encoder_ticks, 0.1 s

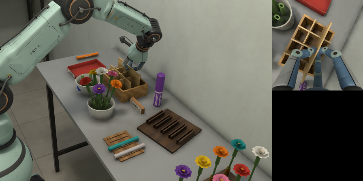R joints 12 35 75 32 66 -14, 574 -7 908, 6 45 -89, 98 -22 -5, 0, tips 0 -11 146, 6 3 145, -4 4 145. Torso joints 190. Base. Camera -301 -831 1600, 62 55 -56, 70 -71 8
2184,2443,2902,2416,2799,1892,0,0,-11,146,6,3,145,-4,4,145,190,0,0,2048

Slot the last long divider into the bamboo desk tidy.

2184,2443,2903,2416,2798,1891,0,0,-12,146,5,3,145,-3,4,145,190,0,0,2048
